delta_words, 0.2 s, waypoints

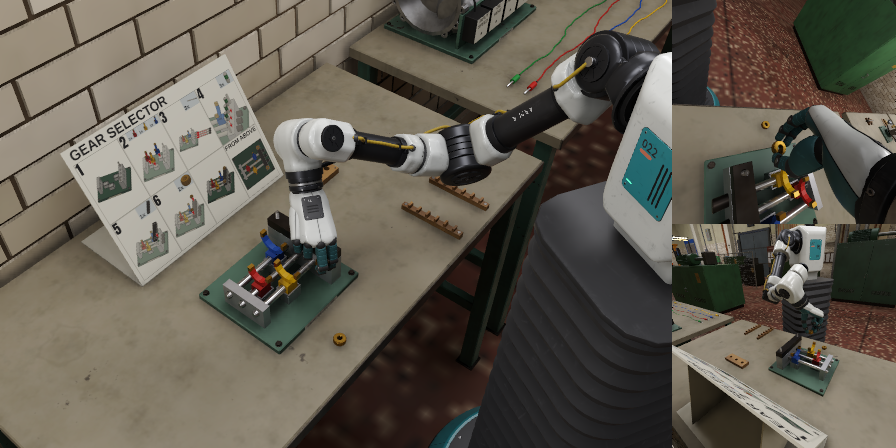R -15 971 850, 0 100 0, 24 0 -97, 18, tips 15 30 124, 24 62 125, 6 62 126, -10 42 56, -22 42 51. Base. Camera 1954, 1 72 69, 100 -1 0

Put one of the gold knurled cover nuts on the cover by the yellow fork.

R right 12 up 8 away 40 ccw 6 tipright 1 close 15t501514496i499493498m500493497r500500500l500500501 B500500500
